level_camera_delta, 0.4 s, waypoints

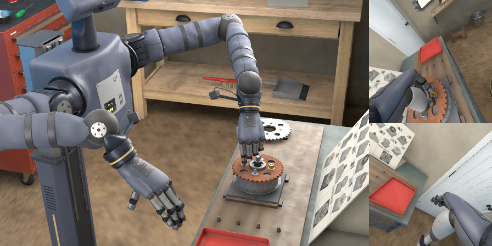R -89 721 933, 0 100 0, 91 0 -42, 96, tips 15 -12 123, 21 106 124, 4 106 125, -13 107 122, -28 104 102. L 144 857 1345, 0 100 1, 4 -1 100, 1, tips 15 -35 124, 16 -59 125, 6 -44 69, -10 -41 60, -21 -40 55. Base. Camera 1826, -2 48 88, 100 4 0

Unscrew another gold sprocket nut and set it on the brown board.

R500500500 L499500500500440500499t502488496i502514495m500500495r499499497l500500497 B500500500
